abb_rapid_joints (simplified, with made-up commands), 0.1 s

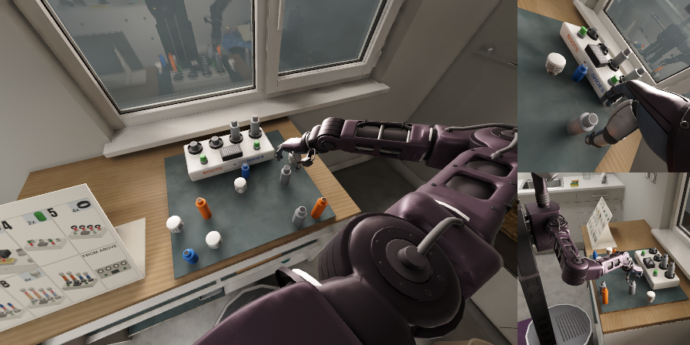R joints 91 101 -108 123 64 -40 25, 393 -379 124, 0 0 -100, 99 13 0, 59, tips 13 3 105, 20 75 106, 6 75 105, -8 34 55, -18 33 50. Torso joints 656. Base. Head -37 51. Camera 131 -58 591, 49 -37 -79, -60 -80 0
MoveAbsJ [90.8,100.6,-108.4,123.1,63.7,-39.8,25.2], v10, fine, tool0;
g_MoveTo 59.1;
Set_thumb [12.9,3.5,104.6];
Set_index [20.4,75.2,105.6];
Set_middle [5.5,75.2,105.0];
Set_ring [-8.2,33.8,55.3];
Set_little [-17.5,32.5,49.6];
Set_torso [656.4];
Set_base [0.0,0.0,0.0];
Set_head [-36.9,51.3];

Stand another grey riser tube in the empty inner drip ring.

MoveAbsJ [90.1,100.0,-109.5,122.7,62.0,-38.3,26.4], v50, fine, tool0;
g_MoveTo 53.0;
Set_thumb [12.9,8.5,104.6];
Set_index [20.4,71.2,105.6];
Set_middle [5.5,70.2,105.0];
Set_ring [-8.2,33.9,55.6];
Set_little [-17.3,32.6,49.7];
Set_base [0.1,0.0,0.0];
